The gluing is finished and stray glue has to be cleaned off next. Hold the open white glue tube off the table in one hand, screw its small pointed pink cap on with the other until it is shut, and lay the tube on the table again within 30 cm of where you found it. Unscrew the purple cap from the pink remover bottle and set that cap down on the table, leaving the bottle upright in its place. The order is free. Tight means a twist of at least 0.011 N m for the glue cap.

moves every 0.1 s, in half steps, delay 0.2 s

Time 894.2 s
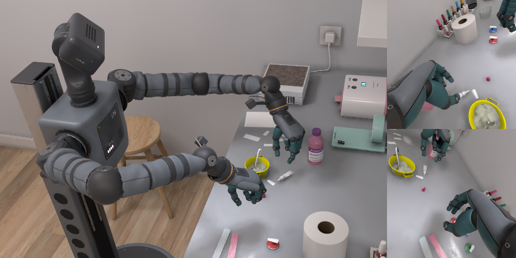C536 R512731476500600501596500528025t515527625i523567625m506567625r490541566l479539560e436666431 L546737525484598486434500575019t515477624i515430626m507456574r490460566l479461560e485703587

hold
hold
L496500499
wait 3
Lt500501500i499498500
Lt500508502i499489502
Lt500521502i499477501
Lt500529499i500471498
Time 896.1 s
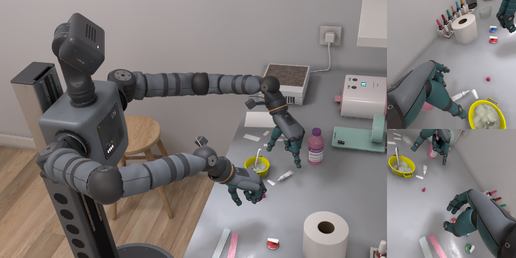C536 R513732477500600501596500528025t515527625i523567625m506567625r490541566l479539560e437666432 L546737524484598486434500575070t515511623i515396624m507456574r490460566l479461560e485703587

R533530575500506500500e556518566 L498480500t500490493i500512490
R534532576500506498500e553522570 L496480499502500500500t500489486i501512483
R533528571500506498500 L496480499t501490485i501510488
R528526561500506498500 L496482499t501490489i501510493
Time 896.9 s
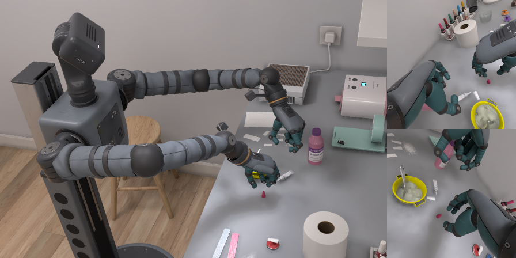C536 R526743504499600500598501520025t515527625i523567625m506567625r490541566l479539560e455672456 L546730525484598487434500575023t516480607i517429608m507456574r490460566l479461560e486699586

L498526500t499502499i500504498m500500498r500500499l500499498
L496532500t500501500i500501500m499500500r500500501l500499500
L496536500t501497501m500500501
L496538499t501496501m500500501r500500501l500500501
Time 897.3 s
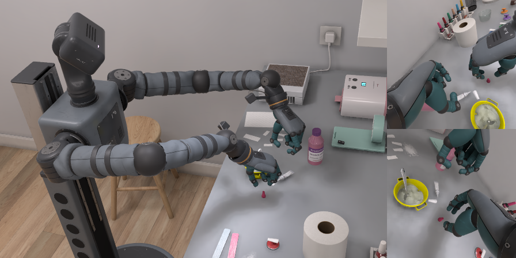C536 R527744506500600500598500520025t515527625i523567625m506567625r490541566l479539560e455673458 L546733524484598487435500576018t517477606i517434607m507456574r490460566l479461559e485701586

L496536499t500499500i500501500
L496532499t500498499i501504499m500500499r500500498l500500499
L498526498t500500499i500501500m499500500r500500499l500501500
L496524500t500498500i500499500m500500501
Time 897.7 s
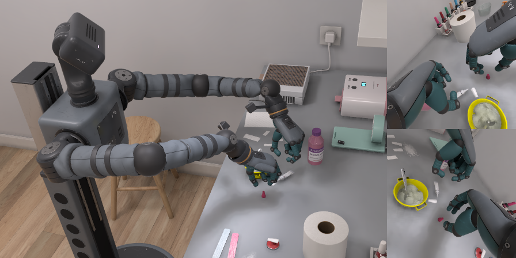C536 R527744506500600500598500520025t515527625i523567625m506567625r490541566l479539560e455673458 L546742525484598487435500576014t517474607i517434608m506456574r490460567l479460560e484705586

L496518500m500500501r500500501
L496514500e501502496
L496510499e503498496
L498504498
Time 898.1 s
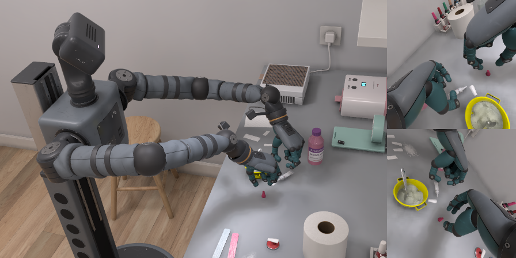C536 R527744506500600500598500520025t515527625i523567625m506567625r490541566l479539560e455673458 L546747525484598487435500576012t517472606i518434607m506456575r490460566l478461560e484707586

hold
hold
R498514498500502500500 L496514499
R498528498 L496528499
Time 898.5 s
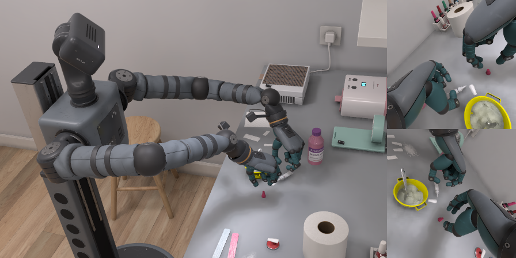C536 R527744506500600500598500520025t515527625i523567625m506567625r490541566l479539560e455673458 L546749525484598487435500576012t517472606i518434607m506456575r490460566l478461560e484707587

R498534500 L498534500
R498534500e506538501 L498532498
R496530499e506538499 L496528499
R496526497 L496524500
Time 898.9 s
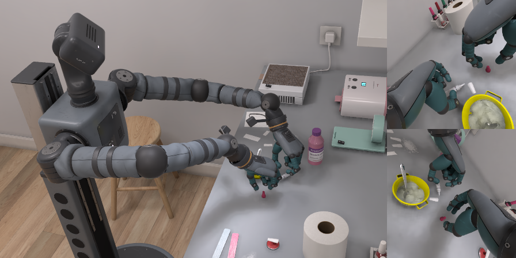C536 R527749506500600500598500520025t515527625i523567625m506567625r490541566l479539560e456676459 L546754525484598487435500576012t517472606i518434607m506456575r490460566l478461560e483709586

R498522498 L496520500
R496518500 L496518499
R496510500
hold
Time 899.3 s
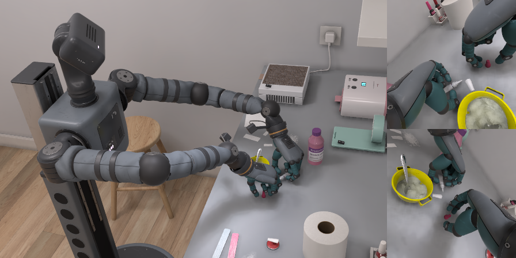C536 R527755506500600500598500520025t515527625i523567625m506567625r490541566l479539560e457681458 L546760525484598487435500576012t517472606i518434607m506456575r490460566l478461560e482712585

hold
Rt500503500i500498500m500497500 Lt500497500i500502500
Rt500506500i500496500m500495500 Lt500495500i500505500
Ri500496500m500495500
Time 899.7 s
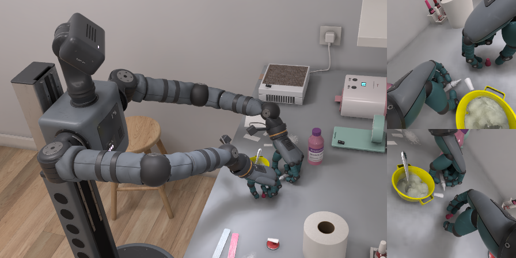C536 R527757506500600500598500520025t515527625i523567625m506567625r490541566l479539560e457682459 L546761524484598487435500576012t517472606i518434607m506456575r490460566l478461560e482712585

Rt500505500i500495500m500495500 Li500505500
Rt500505500i500495500m500495500 Li500505500
Rt500505500i500495500m500495500 Lt500499500i500505500
Rt500505500i500495500m500495500 Lt500501500i500501500
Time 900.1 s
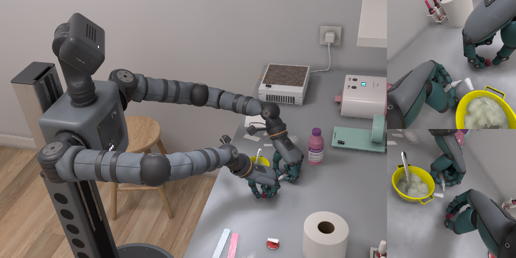C536 R527757506500600500598500520013t515533625i523562625m506561626r490541566l479539560e457682459 L546761524484598487435500576004t517467606i518440608m506456575r490460566l478461560e482712585

Rt500505500i500495500m500495500 Lt501499499i501501499m500500499r500500499l501499499
Rt500502500i500495500m500494500 Lt501496497i501503497m500500497r500500497l501499498
R498500498t500504499i500499500m500498499 Lt501495497i501505497l501500497
Rt500509497i499498499m500498498r500500498l500500498 Lm500500497r500500497l500500497
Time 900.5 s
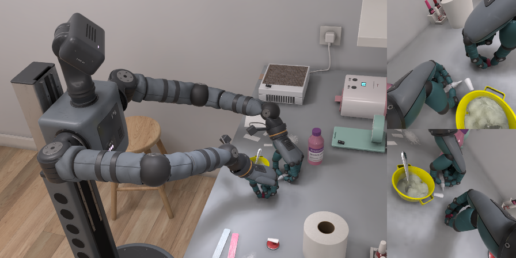C536 R527757506500600500598500520005t515536625i524557626m506555626r490541566l479539560e457682459 L546761524484598487435500576004t518467606i519441608m506456574r490460566l479461559e482712585

R496500499t501514495i499496498m500497497r500500497l501500497 Lt500495499i501506498m500500497r500500497
Rm500495497r500500497 Lm500500497r500500497l500500498
Rt501512496i499493498m500493497r500500497l501501497 Lt500495498m500500497r500500497l501499498
Rr500500497 Lm500500497r500500497l501499498
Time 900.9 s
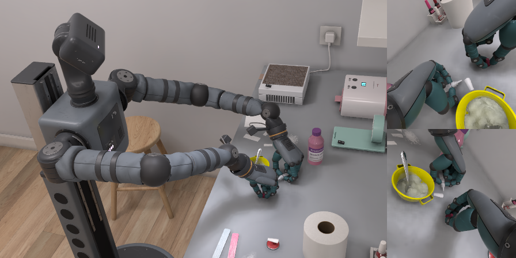C536 R527757506500600500598500520002t515539624i524557626m506556626r490540564l479539558e457682459 L546761524484598487435500576002t518466606i519442607m506456570r490460562l479461556e482712585

Ri498493497r500500497l500500498
Rr500500497l500500498 Lm500500497r500499498l500500498
R496496499
R496480499i499494498r500501497l500501498
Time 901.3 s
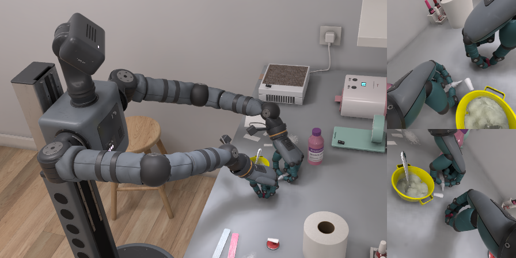C536 R527757506500600500598500520002t515538624i524556625m507555626r490540560l479540555e457682459 L546761524484598487435500576002t518466606i519442607m506456566r491460559l479460553e482712585

R496462499 Lm500499498r499499499l500499499
R494448497504506500500
R489446493510512499500t502512496r500501499l500501498
R484454488516518496500 Lr500499499l500499499
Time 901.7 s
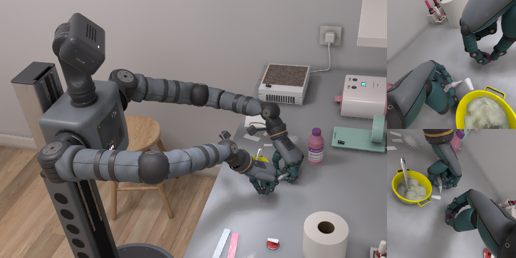C536 R527751506500600501598500519002t515538624i524556625m507555626r490541557l478541553e456680458 L546761524484598487435500576002t518466606i519442607m506456564r490459557l479459552e482712585

R480466484520526496500
R478472485524528497500r499501499
R478472485524528497500
R478472485524528497500 L498486500
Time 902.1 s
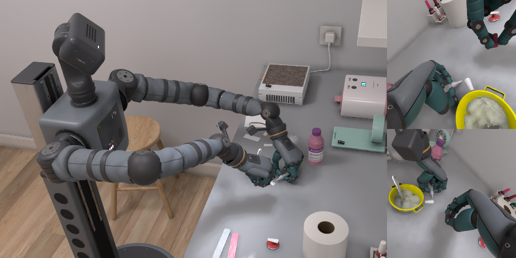C536 R524742504504599513600496502002t516538625i524556625m507555626r490542557l478542551e453674451 L546761524484598487435500576002t518466606i519442607m506455563r490458556l478458551e482712585

R478472485524528495500 L498472500
R478472485522528495500 L496458499
R478472485522528497500 L491450495
R478474485524528497500 L479442480501504506500
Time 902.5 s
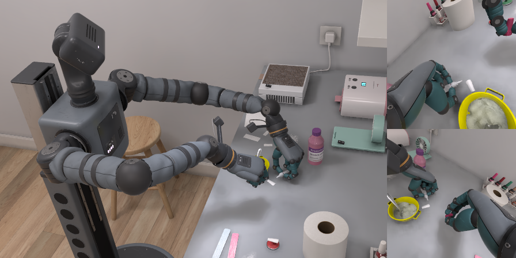C536 R520735501512595529598494480002t516538625i524556625m507555626r490543556l478542551e448672443 L546757524484598487435500576002t518466606i519443607m506455563r490458556l478458551e483711585

R478474485524528497500 L464436466502508514500
R476474485524528497500 L452434453502512520500t501496498i500504498r500499500
R476474485524528497500 L448434450502512520500t501497499i500504499l500501501
R478474485524528497500 L447432448502512520500i500503499m500500501r500500501
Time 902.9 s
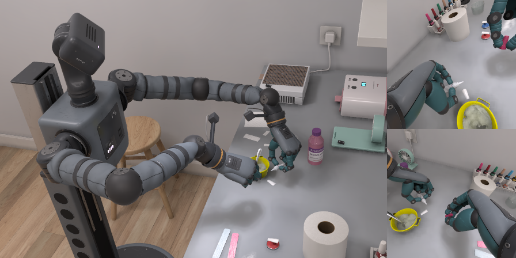C536 R516729498522588542591497458002t516538625i524556625m507555626r490543556l478542551e443673436 L540744519477597488438495578002t517466606i519443608m506455563r490458556l478458551e484707585

R478472487522528495500 L447432448503514522500
R478474489522528495500 L447432448503514522500t501496498i501504498e514458448
R476474489524526497500 L447432448500512520500t501495498
R476474487524526497500 L450438452500512518500
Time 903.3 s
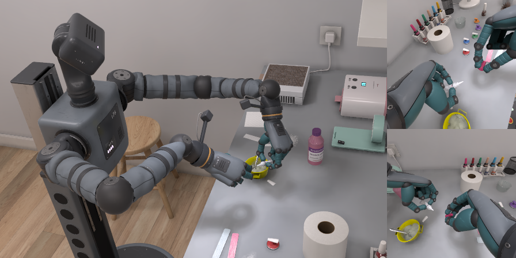C536 R512723495535579551579504439002t516538625i524556625m507555626r490543556l478542551e439674431 L528729508461592493448484584002t518466607i518443608m506455564r490458557l478459552e488700576

R476474487524528495500 L454446457502510516500
R478474489522528495500 L466460470501508512500t501496498i500503499
R478474489522528497500 L478474483501504508500m500500502r500500501l501500501
R479474491524528497500 L489488493500502504500m500501502
